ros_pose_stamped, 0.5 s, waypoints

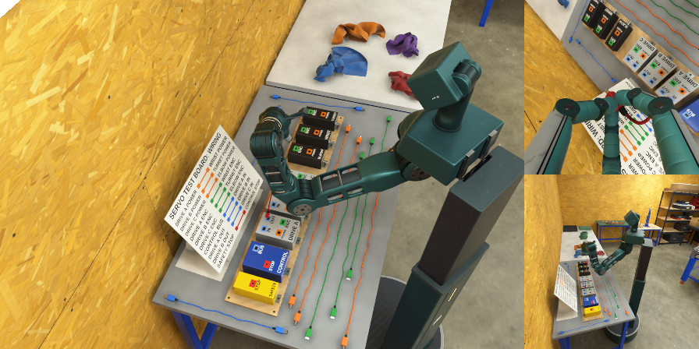R 440 185 482, 36 -43 -83, -49 66 -56, 2, tips 0 -1 146, 12 7 152, -12 7 152. Base. Camera -333 847 1556, 50 -38 -78, -65 -76 -5
pose: {position: {x: 0.4402, y: 0.1853, z: 0.4821}, orientation: {x: -0.304, y: 0.906, z: -0.276, w: 0.107}}
gripper: {position: 0.0018}
thumb: {thumb_x: 0.0000, thumb_y: -0.0006, thumb_z: 0.1463}
index: {index_x: 0.0116, index_y: 0.0067, index_z: 0.1523}
middle: {middle_x: -0.0118, middle_y: 0.0068, middle_z: 0.1524}
base: {forward: 0.0000, left: 0.0000, turn_left: 0.000}

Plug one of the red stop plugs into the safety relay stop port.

pose: {position: {x: 0.4452, y: 0.1772, z: 0.4822}, orientation: {x: -0.305, y: 0.906, z: -0.279, w: 0.091}}
gripper: {position: 0.0063}
thumb: {thumb_x: 0.0000, thumb_y: 0.0050, thumb_z: 0.1423}
index: {index_x: -0.0134, index_y: -0.0053, index_z: 0.1352}
middle: {middle_x: 0.0132, middle_y: -0.0062, middle_z: 0.1351}
